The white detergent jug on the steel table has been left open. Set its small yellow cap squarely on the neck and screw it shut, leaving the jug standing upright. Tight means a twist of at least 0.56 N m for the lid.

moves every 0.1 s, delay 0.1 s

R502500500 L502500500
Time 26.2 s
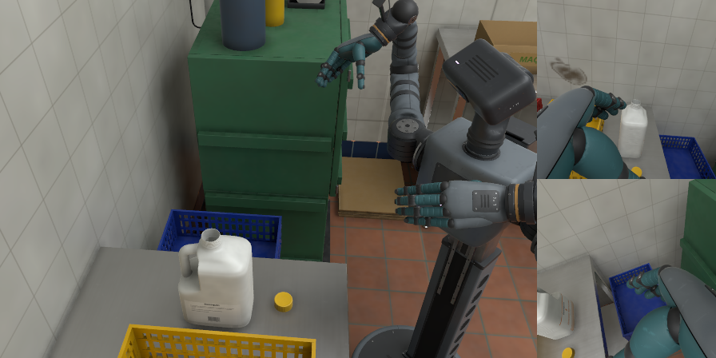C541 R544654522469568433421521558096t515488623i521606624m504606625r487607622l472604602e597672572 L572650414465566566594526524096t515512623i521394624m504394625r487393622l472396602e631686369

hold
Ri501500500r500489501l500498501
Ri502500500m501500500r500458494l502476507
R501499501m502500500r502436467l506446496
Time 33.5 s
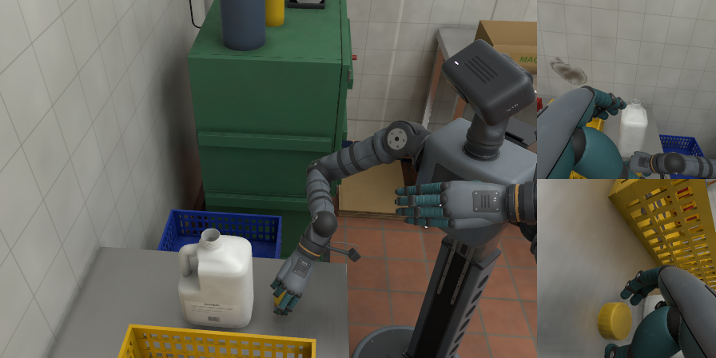C541 R510762441461591513469500405056t515512624i523583626m506583625r490540566l479539560e538728524 L572650414465566566594526524096t515512623i521394624m504394625r487393622l472396602e631686369

Rt500511500i500488500m500488500
R501502501t500502500i500488500m500494500
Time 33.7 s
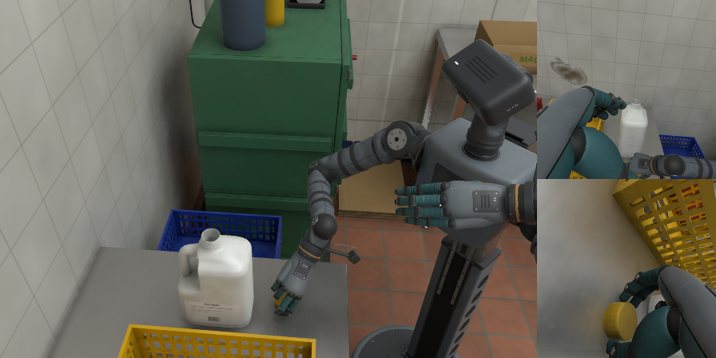C541 R510763441461591512470500405043t515518625i523577626m506576626r490540566l479539560e538728525 L572650414465566566594526524096t515512623i521394624m504394625r487393622l472396602e631686369

Rt500505499i500499500m500497499
Rt501518496i500495498m500493497r500500497l500501498
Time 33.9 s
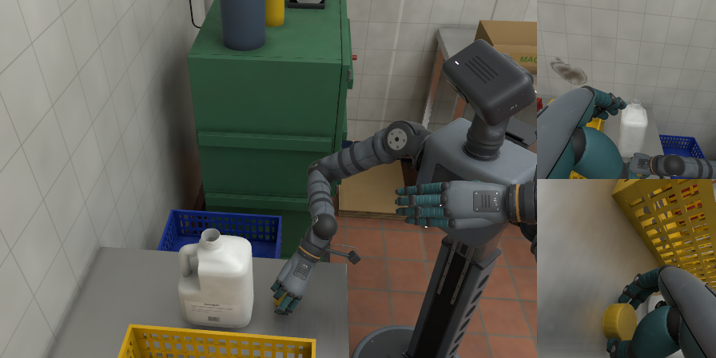C541 R510763441461591512470499405042t515517625i523574626m506574626r490540566l479539560e538728525 L572650414465566566594526524096t515512623i521394624m504394625r487393622l472396602e631686369

Rt503530492i499491497m500489496l501500497
Rt503531491i499488497m500486495r500500497l501500497
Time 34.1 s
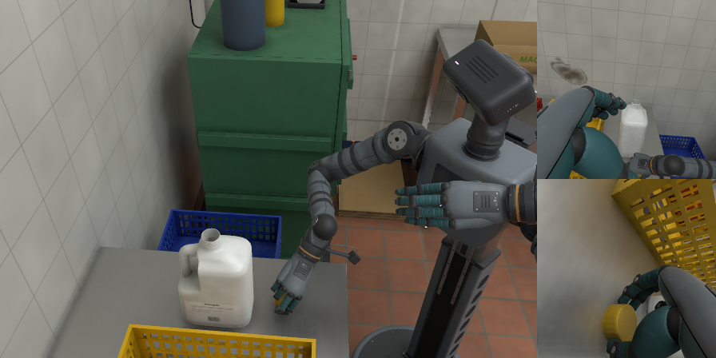C541 R510763441461591512469499405041t515519624i523575625m506575626r490540565l478539559e538728525 L572650414465566566594526524096t515512623i521394624m504394625r487393622l472396602e631686369

R501500502t503531491i499485497m500484495r500500497l501501497
R501493502r500500497l501500498
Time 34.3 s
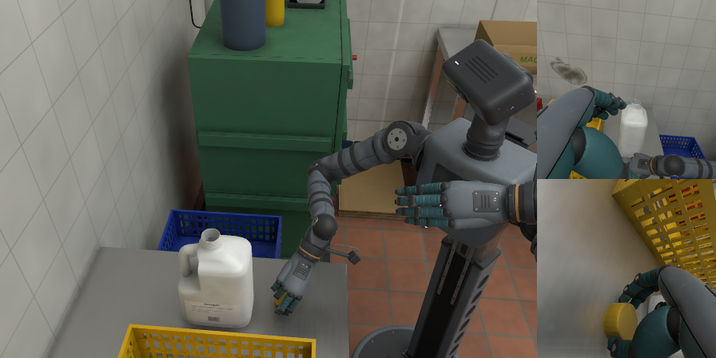C541 R510763441461591512469499405040t515520624i523575625m506575625r490540563l479539557e538728525 L572650414465566566594526524096t515512623i521394624m504394625r487393622l472396602e631686369

R501482501r500500497l500500498
R501468501500497500500t502523494i499490498m500487496r500500497l500500498
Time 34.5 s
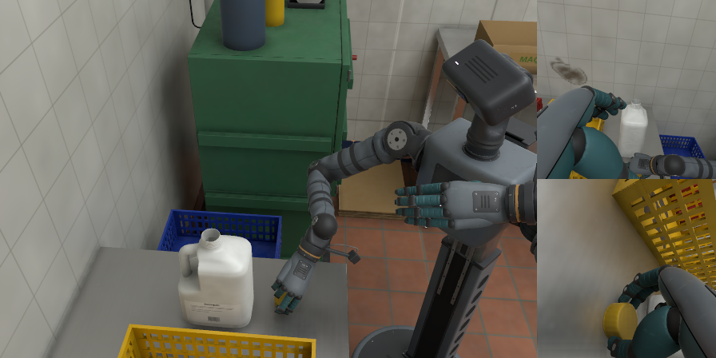C541 R510761441461591512469500405039t515520624i524574625m506575625r490540561l479540555e537727524 L572650414465566566594526524096t515512623i521394624m504394625r487393622l472396602e631686369

R500457501500495500500t502521495m500488497l500500498
R500446501500493500500r500501497l500501498
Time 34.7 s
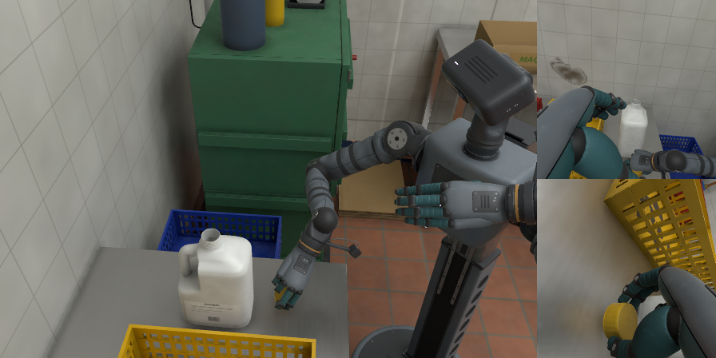C541 R510753441461591511472500404040t515520624i524574625m506575625r490540559l479540554e534724524 L572650414465566566594526524096t515512623i521394624m504394625r487393622l472396602e631686369

R501440501500490500500t502525494i498489498m499486496l500501498
R500437501500489500500t502523494m499487496
